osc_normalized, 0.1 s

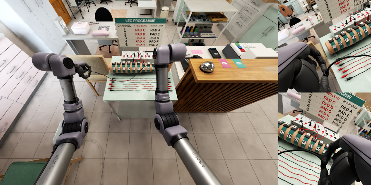R 679 -112 1117, -5 20 -98, 100 -5 -6, 1, tips 16 35 108, 22 56 110, 5 45 64, -12 43 56, -28 40 52. L 617 322 1116, -6 -20 -98, -100 -3 6, 0, tips 15 -35 108, 22 -56 110, 5 -45 64, -12 -43 57, -28 -40 52. Base. Head 0 60. Camera 226 0 1579, 50 0 -87, 0 -100 0

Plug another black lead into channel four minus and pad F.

[0.000, 0.000, 0.000, 0.000, 0.000, 0.000, 1.00, 0.000, 0.000, 0.000, 0.000, 0.000, 0.000, 0.000, 0.000, 0.000, 0.000, 0.000, 0.000, 0.000, 0.000, 0.000, 0.000, 0.000, 0.000, 0.000, 0.000, 0.000, 1.00, 0.000, 0.000, 0.000, 0.000, 0.000, 0.000, 0.000, 0.000, 0.000, 0.000, 0.000, 0.000, 0.000, 0.000, 0.000, 0.054, -0.019, 0.000, 0.000, 0.000]
